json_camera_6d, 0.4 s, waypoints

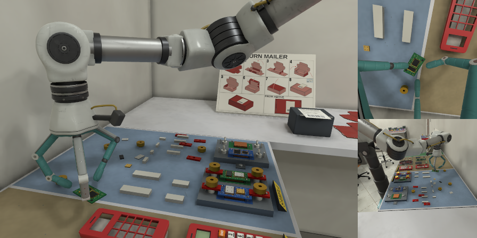R -191 158 484, 0 95 31, -57 25 -79, 48, tips 0 -30 167, 26 15 167, -26 15 168. Base. Camera 298, 2 -95 -30
{"arm": {"position": [-0.191, 0.158, 0.484], "rotation": [0.825, 0.175, -0.538, -0.565, 0.252, -0.786], "gripper": 0.048, "thumb": [0.000, -0.030, 0.167], "index": [0.026, 0.015, 0.167], "middle": [-0.026, 0.015, 0.168]}, "base": [0.000, 0.000, 0.000]}

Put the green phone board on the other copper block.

{"arm": {"position": [-0.190, 0.177, 0.492], "rotation": [0.825, 0.175, -0.537, -0.565, 0.252, -0.786], "gripper": 0.048, "thumb": [0.000, -0.031, 0.167], "index": [0.026, 0.015, 0.167], "middle": [-0.026, 0.015, 0.168]}, "base": [0.000, 0.000, 0.000]}
